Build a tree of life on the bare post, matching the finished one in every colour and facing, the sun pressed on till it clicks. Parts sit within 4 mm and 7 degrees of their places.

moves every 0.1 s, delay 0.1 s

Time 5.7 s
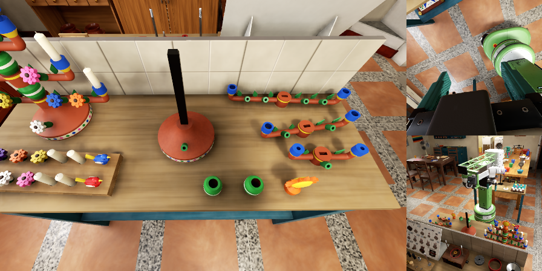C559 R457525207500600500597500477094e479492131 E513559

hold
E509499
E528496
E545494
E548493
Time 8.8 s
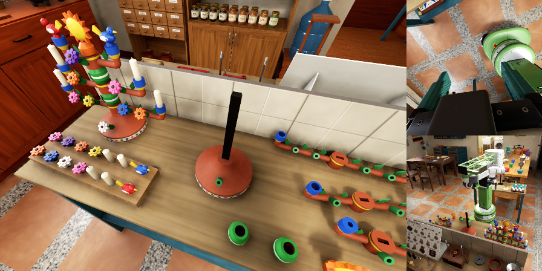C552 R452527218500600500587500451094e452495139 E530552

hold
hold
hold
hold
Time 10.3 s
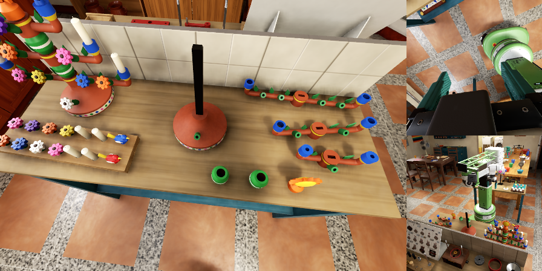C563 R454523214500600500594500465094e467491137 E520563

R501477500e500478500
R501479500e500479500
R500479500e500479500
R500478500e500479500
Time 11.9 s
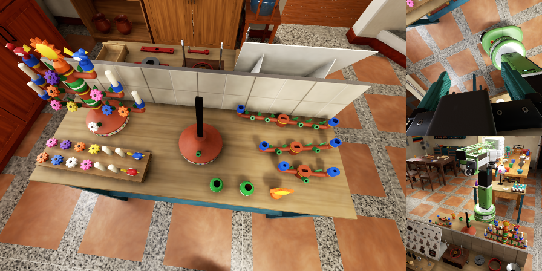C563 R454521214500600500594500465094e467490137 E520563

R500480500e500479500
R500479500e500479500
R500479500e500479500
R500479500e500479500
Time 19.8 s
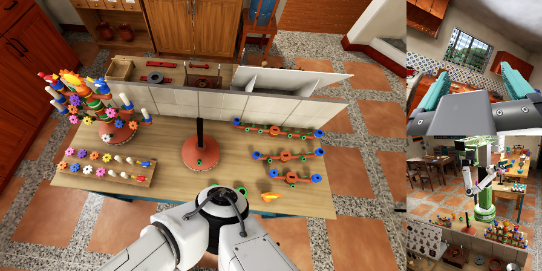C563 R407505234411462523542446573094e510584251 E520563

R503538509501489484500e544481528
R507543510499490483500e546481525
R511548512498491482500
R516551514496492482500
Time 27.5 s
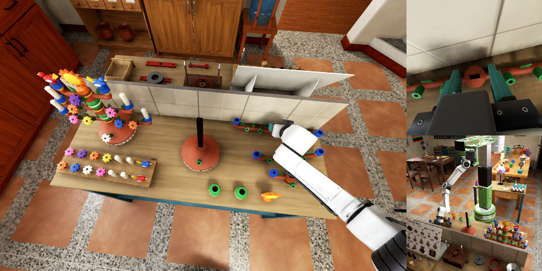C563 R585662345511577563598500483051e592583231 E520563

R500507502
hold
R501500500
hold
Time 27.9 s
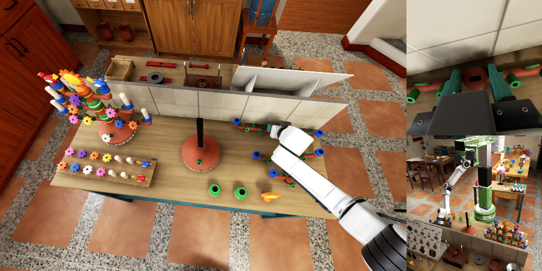C563 R585666346511577563599500483051e589584233 E520563

R501499499500500500481
hold
hold
hold
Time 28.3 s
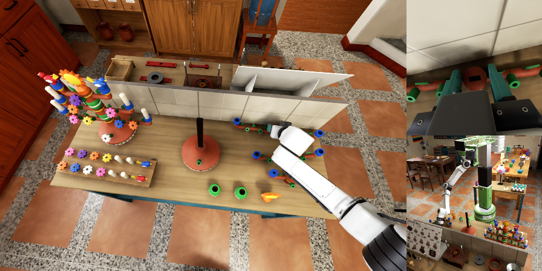C563 R585666346511577563599500483051e590584233 E520563

hold
R500500500
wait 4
R500496500
R500490500
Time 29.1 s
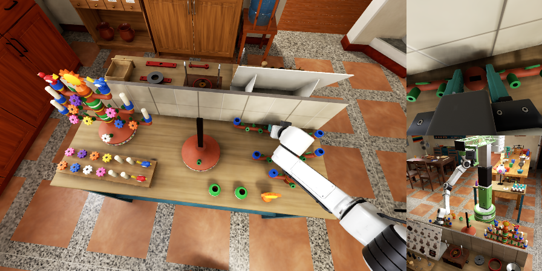C563 R585665346511577563598500483044e590584233 E520563

R497481499
R491476497
R483469494500499500500e515491493
R474461492e517488494
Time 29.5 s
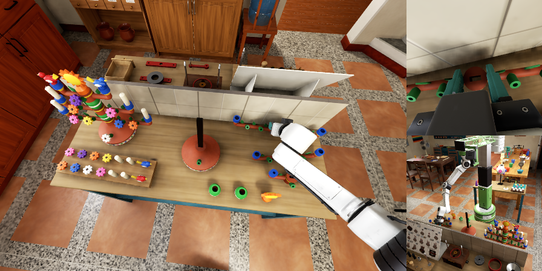C563 R583658345511577563598500483044e593582231 E520563

R470456491499499500500
R467456491
R467455492499499500500
R466455492e507488506
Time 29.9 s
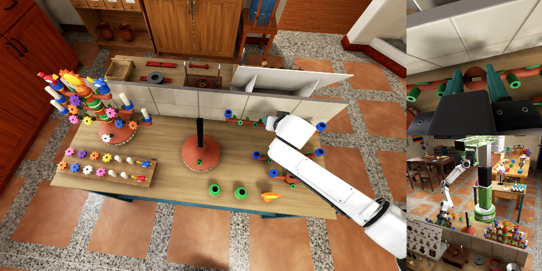C563 R570641341511578562599499484044e599578230 E520563

R466455493500498501500e506487510
R465456493e503488512
R464457493500499500500e499489515
R463457494e496489518
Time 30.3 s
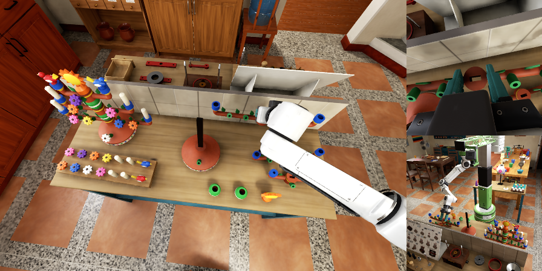C563 R556623338509578562599500485044e601573233 E520563

R462458494e493489521
R461459493e491489522
R461460493500499500500e489489523
R459463492e486490524
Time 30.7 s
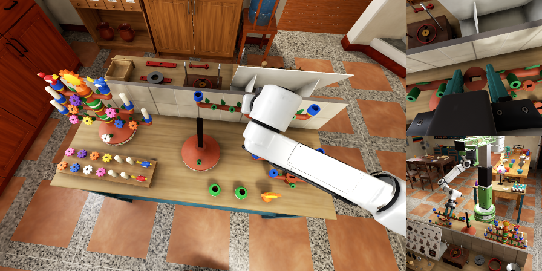C563 R541606335510578561599499486044e599568241 E520563

R458465491501499500500e483491525
R456467489e480492526
R454472487501499500500e476493526
R452478485501499500500e472495525
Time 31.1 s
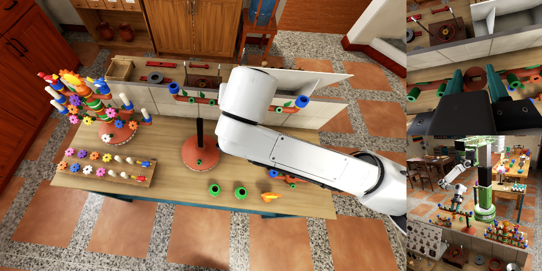C563 R523592331509578562599499486044e591564252 E520563

R453487482502499500500e470500521
R455497480e470505516
R463507481501499500500e474508510
R477512487e485508503
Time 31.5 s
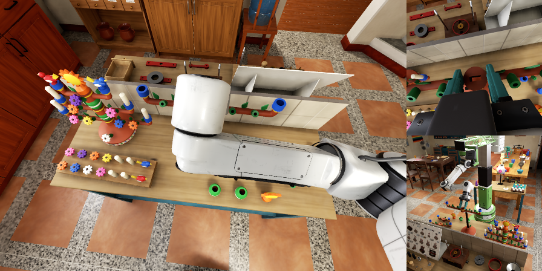C563 R504589324509577564599499487044e579564261 E520563

R489511493
hold
R499500499
hold
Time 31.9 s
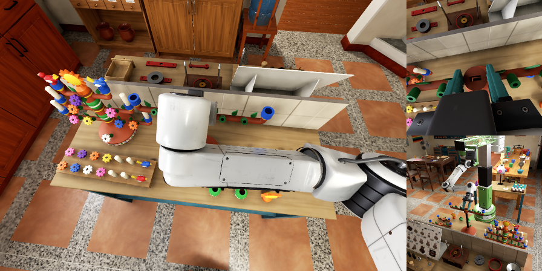C563 R500593321508577564599499488044e574567261 E520563

hold
R500500500501499500500
R500502500502498500500
R500505499
R500507499
R500507499
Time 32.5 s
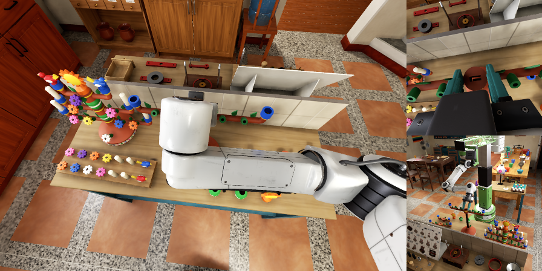C563 R500594321507575565599499490044e575567260 E520563

R500506500
hold
hold
hold
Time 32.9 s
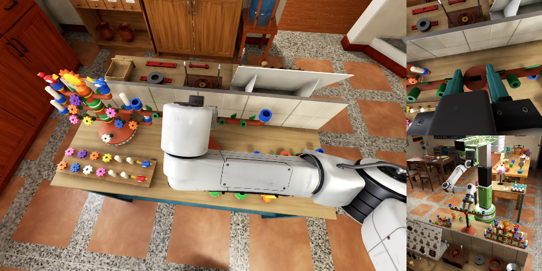C563 R500597321507576565599499490044e575569260 E520563

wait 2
R500506499
R500515499
R500525500500500501500e501508493
R500530500e501510492
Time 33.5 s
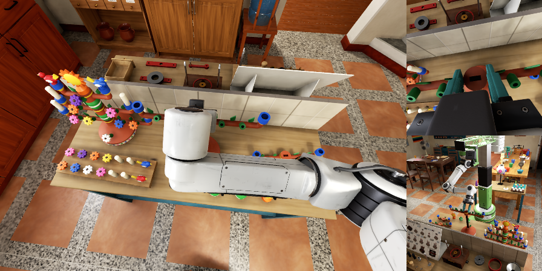C563 R500601321507575565599499490044e575570258 E520563

R501536499e500512491
R500540499e498514490
R500541499e496514490
R500542499e495514490
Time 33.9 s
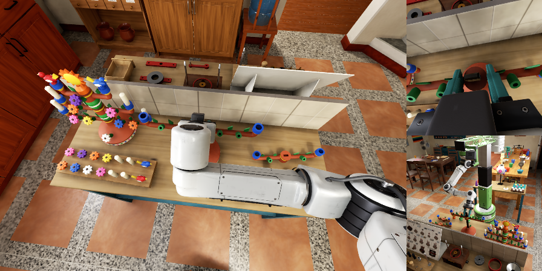C563 R500617321507576565599500489044e575575255 E520563

R500542499e494513490
R500541499e493513491
R500539499e493512492
R500536500e492511493
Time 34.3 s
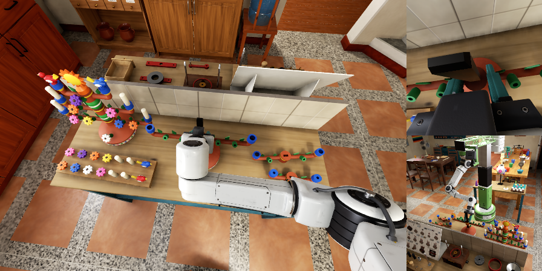C563 R500635321507576565599500490044e573581250 E520563

R500527499e493508495
R500517499
R500509499
R500506500
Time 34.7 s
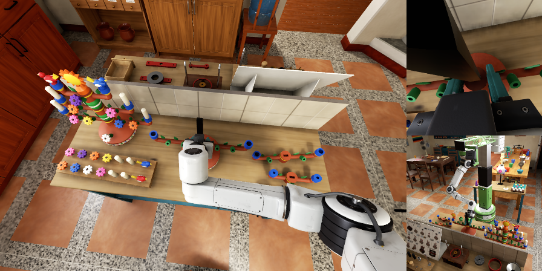C563 R500646321507576565599500490044e571584248 E520563

R500503500
hold
hold
R500499500
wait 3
R500500500500500500510
R500500500500500500507
hold
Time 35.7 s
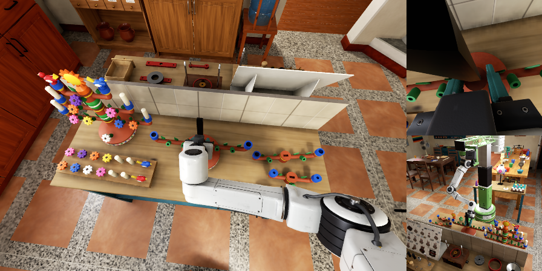C563 R500647321507576565599500490044e570585248 E520563

hold
R500496498
R500488495
R499480493
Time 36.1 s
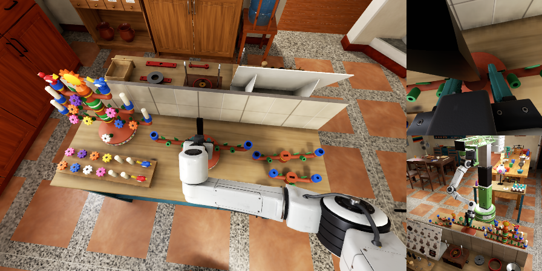C563 R500646321507576565599500490051e570585247 E520563

R499476491
R499480487500502500512e504498500
R498491479501505500500e499505495
R499504468502508499500e495514486
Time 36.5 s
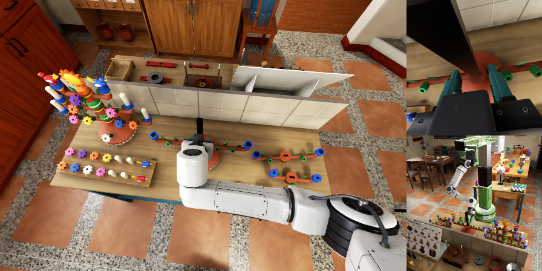C563 R499638317507576565599500489051e573584247 E520563

R504514457502513499500e492522477
R510519452501516500500e492524471
R514521450501518500500e493524468
R516522450500519500500e492523467
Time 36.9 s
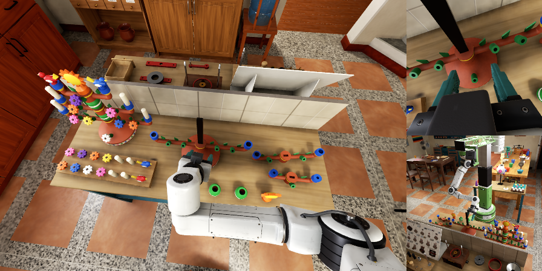C563 R501642301518574564596500473063e570592239 E520563

R514524451500520500500e489522468
R510525454499520500500e485520469
R506525459499519500500e482518472
R503521468499517500500
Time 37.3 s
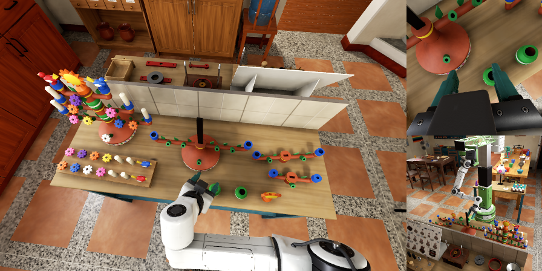C563 R506652281535574557585501447063e567601225 E520563

R502514481500513499500
R501507492500508499500
R501503498
hold
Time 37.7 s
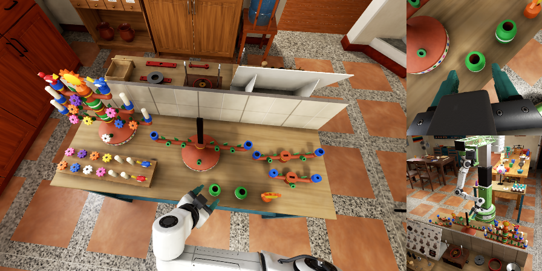C563 R507658272546574549573500432063e560605218 E520563

hold
R500499500
hold
hold
R500499500
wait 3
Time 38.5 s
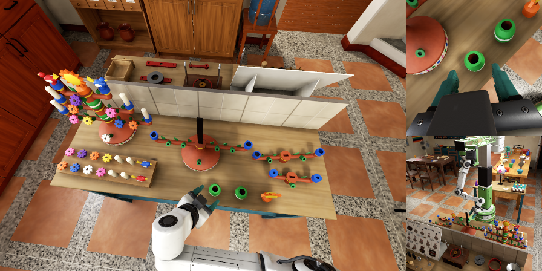C563 R507658272546574549573500432063e560605218 E520563

R505507505
R509514509
R512517511
R511517511
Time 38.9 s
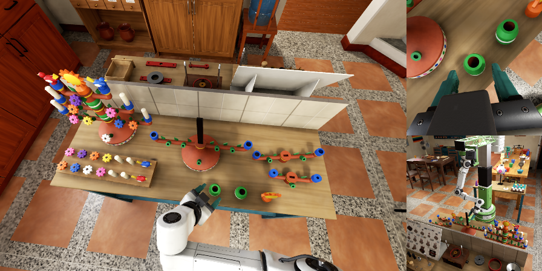C563 R510662274546574549573500432063e561605218 E520563

R510517511
R509515510
R507511507
R505508505
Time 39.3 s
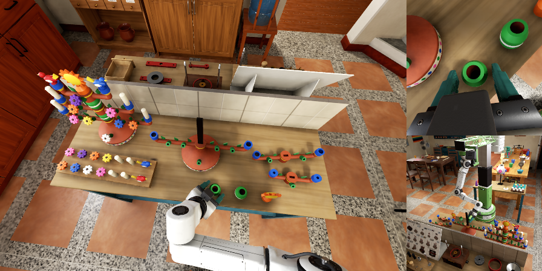C563 R514669278546574549573500432063e562604219 E520563

R502504503
R501501501
hold
R500500500500500500470
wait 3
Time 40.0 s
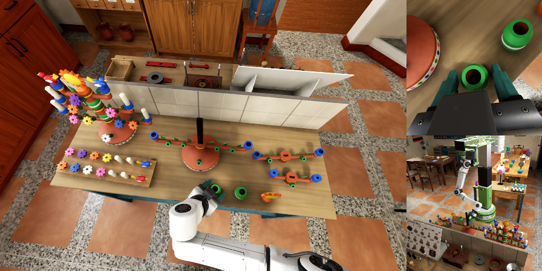C563 R515671279546574549573500432063e562604219 E520563

hold
hold
hold
hold
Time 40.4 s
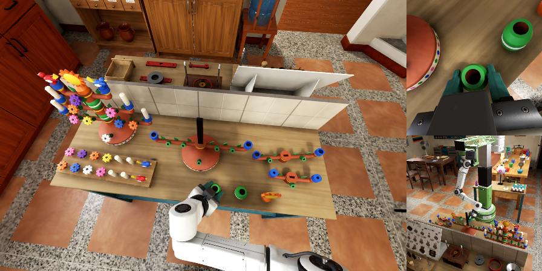C563 R515671279546574549573500432046e562604219 E520563

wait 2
R500498500
R500493500
R501487500
R505482502500498500500
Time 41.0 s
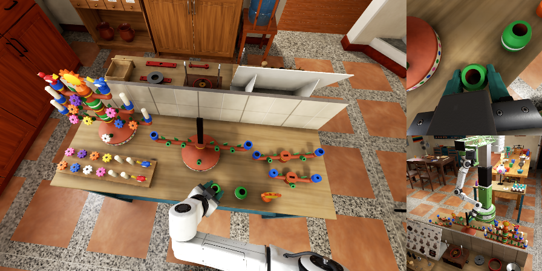C563 R515669279546574549573500432045e563604219 E520563

R510477505500495500500e521489509
R517470512500492500500e532483513
R522464518500490500500e538478514
R523460523500488500500e540475514
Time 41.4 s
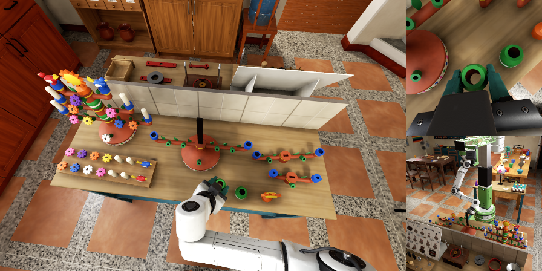C563 R520658283541574553579500438045e571600222 E520563

R521458525500487500500e538472514
R517458528499487500500e534470515
R514457529499487501500e531469515
R510457531499486501500e527469516
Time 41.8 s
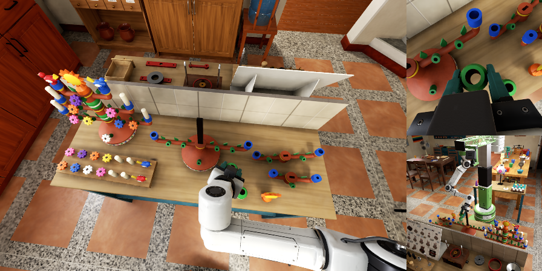C563 R528641294531575559589500454045e587589228 E520563

R507457531499487500500e523470516
R503457532499488500500e517470518
R499457532499489501500e512471520
R493457532499490501500e506473524
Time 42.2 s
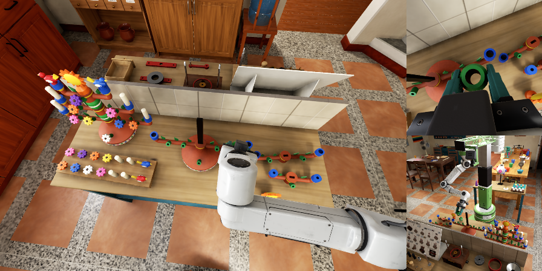C563 R531623307519576562596500471045e596576235 E520563

R488457530499491500500e499475527
R480459528499494500500e489479530
R474461525e480482533
R466466519501503500500e469488536
